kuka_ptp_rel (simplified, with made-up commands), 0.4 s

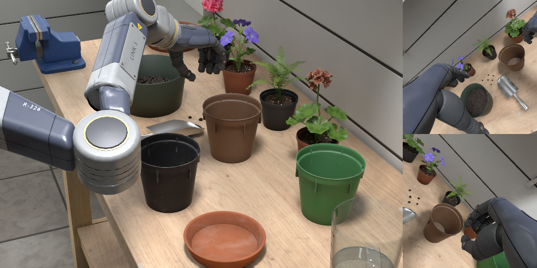R joints 35 82 -71 98 52 -68 39, 581 -63 244, 25 10 -96, 89 37 27, 19, tips 16 35 121, 21 66 124, 4 71 124, -12 75 122, -27 77 109. L joints 37 103 -43 98 75 -115 53, 460 157 396, 0 0 -100, -100 0 0, 96, tips 15 12 123, 21 -106 124, 4 -106 125, -13 -107 122, -28 -104 102. Torso joints 617. Camera 134 -1182 790, 33 80 -49, 93 -38 0

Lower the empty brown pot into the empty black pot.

R: PTP_REL {A1 -3.99, A2 -7.84, A3 -6.15, A4 -7.09, A5 -8.69, A6 14.81, A7 -4.48}
R: GRIP(38.7)
R: SET_thumb({thumb_x -0.7, thumb_y 0.4, thumb_z 1.1})
L: PTP_REL {A1 0.01, A2 0.02, A3 0.04, A4 0.07, A5 0.03, A6 -0.04, A7 0.06}
